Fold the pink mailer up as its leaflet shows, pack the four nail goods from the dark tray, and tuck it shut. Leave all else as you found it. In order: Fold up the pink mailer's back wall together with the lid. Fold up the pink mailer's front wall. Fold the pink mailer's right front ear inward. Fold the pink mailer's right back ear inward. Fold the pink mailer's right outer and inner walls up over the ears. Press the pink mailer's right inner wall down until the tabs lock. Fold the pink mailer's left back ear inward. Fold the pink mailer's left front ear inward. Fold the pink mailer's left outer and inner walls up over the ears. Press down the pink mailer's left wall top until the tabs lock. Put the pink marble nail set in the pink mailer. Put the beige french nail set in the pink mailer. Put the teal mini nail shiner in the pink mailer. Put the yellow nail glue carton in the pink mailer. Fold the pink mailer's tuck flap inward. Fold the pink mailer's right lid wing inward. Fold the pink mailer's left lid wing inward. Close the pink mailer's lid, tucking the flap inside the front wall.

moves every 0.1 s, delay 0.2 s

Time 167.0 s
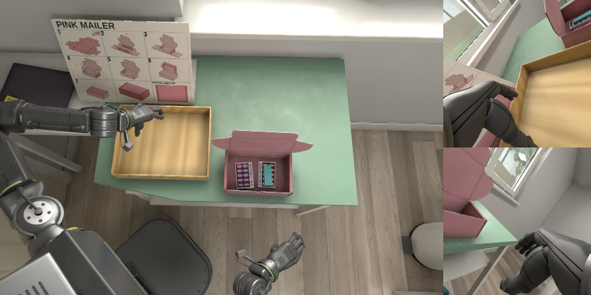C574 R548746247529589536580457542054t513506604i517573605m504574606r489574602l477574592e512733147 L436734341497600503432500426081t512511603i520413605m505410606r492466555l482467550e344678316

L411499533500456500500
L410499530500456499500
L409499527500457499500
L408500524501457500500
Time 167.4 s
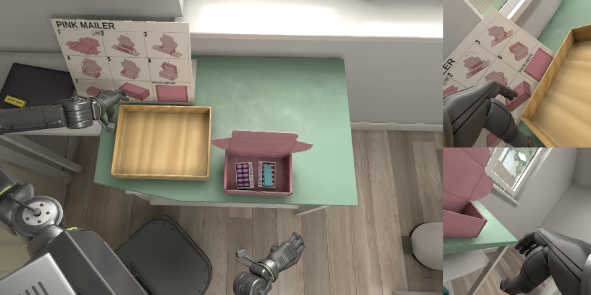C574 R548746247529589536580457542054t513506604i517573605m504574606r489574602l477574592e512733147 L409734353497600501472500404081t512511603i520413605m505410606r492466555l482467550e334671303

L407500522501457500500e486488470
L407501520501457500500e488492474
L406501518501458500500e491496479
L406502515501459500500
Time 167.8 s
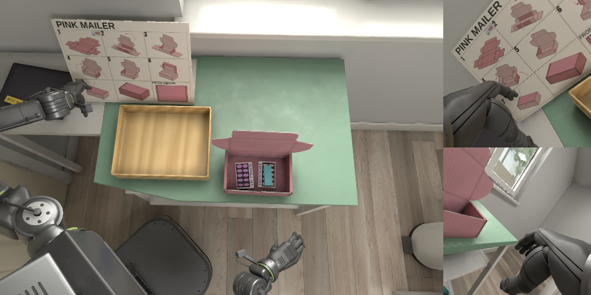C574 R548746247529589536580457542054t513506604i517573605m504574606r489574602l477574592e512733147 L382734362498600500517500401081t512511603i520413605m505410606r492466555l482467550e329666293

L406504512502461501500
L406506510503463502500
L407509508503464503500
L407513508503464503500
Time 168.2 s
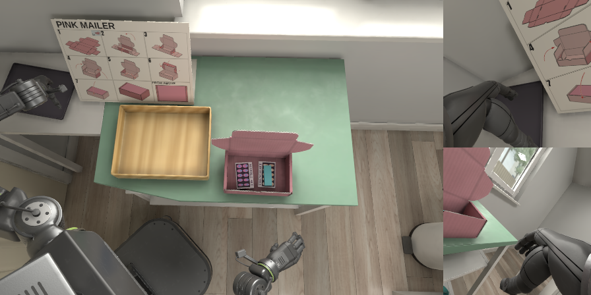C574 R547746247529589536580457542054t513506604i517573605m504574606r489574602l477574592e512733147 L353735367499600500557500418081t512511603i520413605m505410606r492466555l482467550e327665288

L410521507503464504500
L415531507503463504500
L431532505503469504500
L456523503503479503500
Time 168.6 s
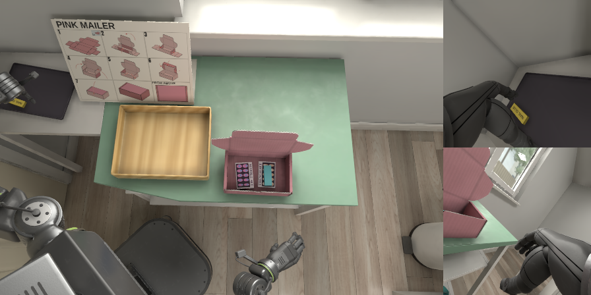C574 R547746247529589536580457542054t513506604i517573605m504574606r489574602l477574592e512733147 L325740370497600501583503445081t512511603i520413605m505410606r492466555l482467550e327667291

L478511501
hold
hold
hold
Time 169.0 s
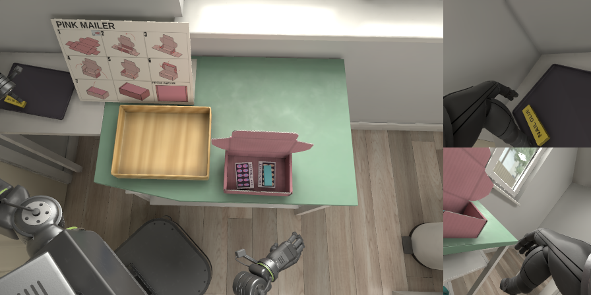C574 R547746247529589536580457542054t513506604i517573605m504574606r489574602l477574592e512733147 L311747372494600503593507465081t512511603i520413605m505410606r492466555l482467550e329669295

hold
hold
L500516500498499496500t500493501i500502500m500503499
L500532500497498493500t500491501i500504500m500505499
L500537500t500492501i500503500m500505500
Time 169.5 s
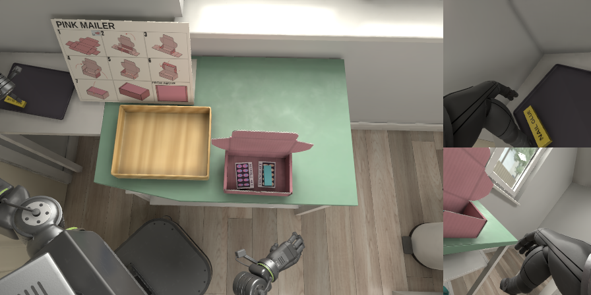C574 R547746247529589536580457542054t513506604i517573605m504574606r489574602l477574592e512733147 L311747372493600503594507465081t512510603i520413605m505411606r492466555l482467550e329670296

L500531500499499496500t500494500i500500499m500506500
L500518500t500495500i501498498m500506500
Lt500499500i501495498m500505500
Lt500495501m500502501
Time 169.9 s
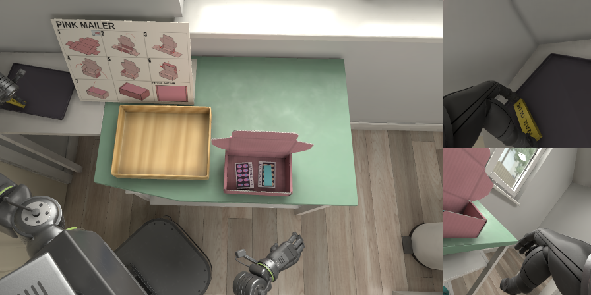C574 R547746247529589536580457542054t513506604i517573605m504574606r489574602l477574592e512733147 L311758372499600500594501467071t512502604i519419607m505418605r492466555l482467550e331673300

L500501499t500486501i499503501m500507501r500500499l500500499
L500495499t501477500i499507502m500511500r500500497l501500498e497502496
L502485498500502500500t501476499i499509502m500514499
L510466494500511500500i500509502l501500498
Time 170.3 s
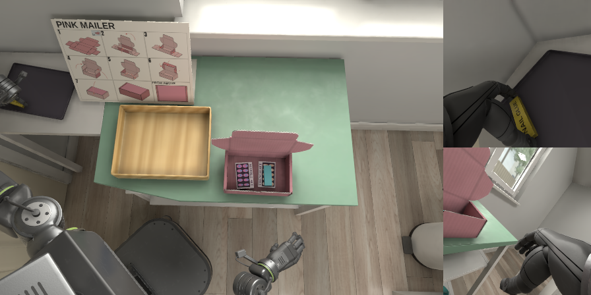C574 R547746247529589536580457542054t513506604i517573605m504574606r489574602l477574592e512733147 L311759372500600500594500467071t513500604i520416606m505417605r492466555l482467549e331674300

L518450490500519500500m500515499r500500498l501500498
L517454489500519500500r500500498
L512469492r500500498l500500498
L505486496
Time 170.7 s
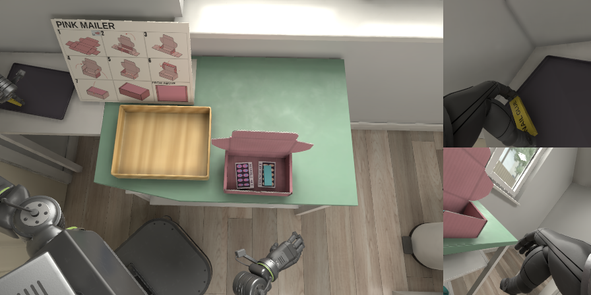C574 R547746247529589536580457542054t513506604i517573605m504574606r489574602l477574592e512733147 L314750371500600500590500456069t513499605i520417606m505418605r492467552l483467547e327669292

Lt500477499r500500498l500500498
hold
hold
Lr500499499l500499499
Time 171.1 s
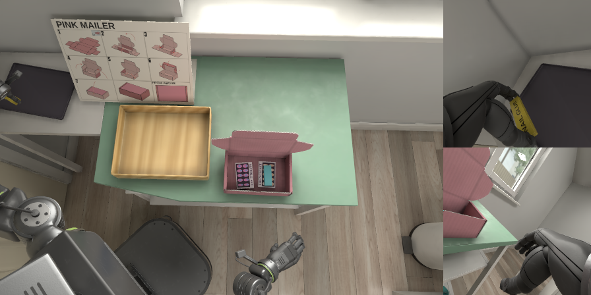C574 R547746247529589536580457542054t513506604i517573605m504574606r489574602l477574592e512733147 L316744370500600500586500450069t513499605i520417606m505418605r492467550l482467545e326667289

hold
L513494498500505500500
L537484496500515500500
L561477495499523501500r500499499l500499499
L577475493499527501500
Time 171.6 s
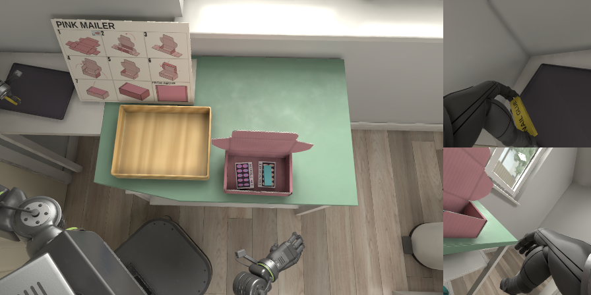C574 R547746247529589536580457542054t513506604i517573605m504574606r489574602l477574592e512733147 L317744369500600500585500448069t512499605i520417606m505418605r492466548l482466544e326667288

L585479493499528501500
L588483493499527500500e502500505
L589488492499529500500r499499499e504504511
L589491491499532499500e505506514
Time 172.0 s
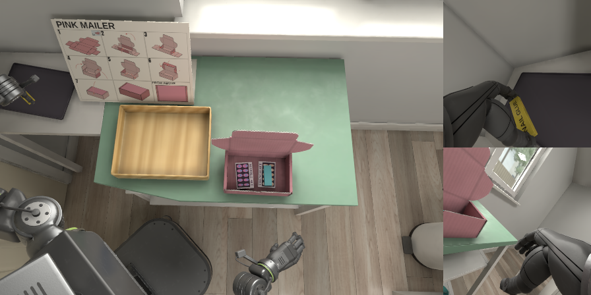C574 R548746247529589536580457542054t513506604i517573605m504574606r489574602l477574592e512733147 L340737368498600499568501426069t512499605i520417606m505418605r492465548l482465543e326664287

L589494488500535500500e506505516
L589495485500538500500e507506518
L589497481500540500500e509509521
L588497478499540500500
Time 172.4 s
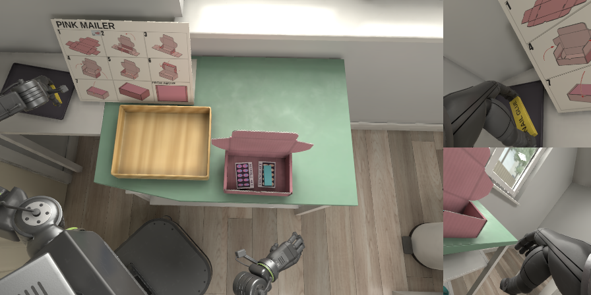C574 R547746247529589536580457542054t513506604i517573605m504574606r489574602l477574592e512733147 L367734365497600499540501408069t512499605i520417606m505418605r491464547l482465543e328666292

L587498476499541500500
L586498474499541500500
L586499472500541500500
L586499469500542500500
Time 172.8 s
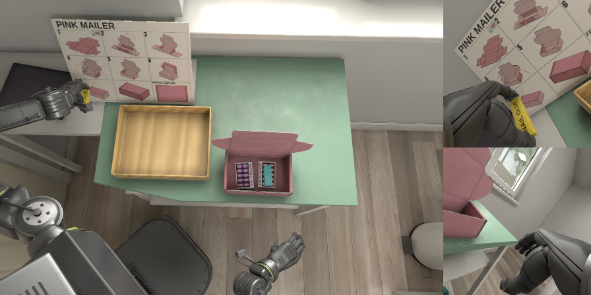C574 R548746247529589536580457542054t513506604i517573605m504574606r489574602l477574592e512733147 L394734358496600500498500400069t512499605i520417606m505418605r491464547l482465543e332669300

L585500466500542500500
L583500463500542500500
L581500460500541500500
L580501457500541499500
